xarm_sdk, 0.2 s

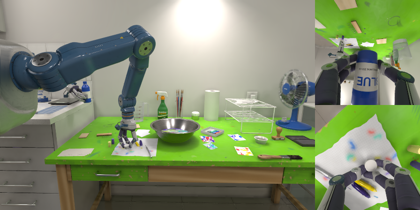R 410 -404 18, -1 -1 -100, 50 86 -1, 4, tips 0 -10 142, 12 25 147, -12 -3 138. L 670 -92 222, -6 -81 -58, 100 -8 0, 39, tips 0 27 145, 12 -29 146, -12 -28 146. Camera -501 -579 419, 98 3 -20, 3 -100 0
right.set_servo_cartesian([409.6, -403.6, 17.9, -179.6, -0.1, 149.8])
right.set_gripper_position(27)
right.move_thumb(0.0, -10.0, 142.4)
right.move_index(11.5, 24.9, 147.4)
right.move_middle(-11.5, -2.8, 138.3)
left.set_servo_cartesian([670.1, -92.0, 221.6, -179.9, 54.3, 85.6])
left.set_gripper_position(260)
left.move_thumb(0.0, 27.3, 144.5)
left.move_index(11.5, -28.9, 146.3)
left.move_middle(-11.5, -27.8, 146.4)

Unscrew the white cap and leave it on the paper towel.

right.set_servo_cartesian([409.6, -403.5, 15.9, -179.4, -0.1, 149.8])
right.set_gripper_position(0)
right.move_thumb(0.0, 15.7, 127.1)
right.move_index(11.5, -9.5, 134.0)
right.move_middle(-11.5, -7.2, 136.2)
left.set_servo_cartesian([670.7, -92.4, 222.2, -180.0, 54.3, 85.6])
left.set_gripper_position(161)
left.move_thumb(0.0, -5.1, 130.4)
left.move_index(11.5, -0.9, 136.3)
left.move_middle(-11.5, -0.3, 136.3)
